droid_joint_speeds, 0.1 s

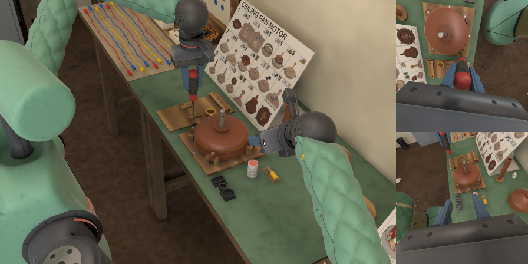R joints 108 61 -89 128 -53 51 -27, 576 -96 244, 2 77 -64, 100 -2 0, 46. L joints 125 57 -102 129 116 -92 -29, 549 219 218, 0 -1 -100, -99 16 0, 29. Torso joints 445. Camera 59 -757 963, 35 68 -65, 89 -46 -1

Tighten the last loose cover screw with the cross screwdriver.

[-0.01, 0.00, -0.01, 0.00, -0.01, -0.01, 0.00, 0.58, 0.24, -0.03, -0.29, 0.01, 0.05, 0.16, 2.06, 1.00, 0.006]
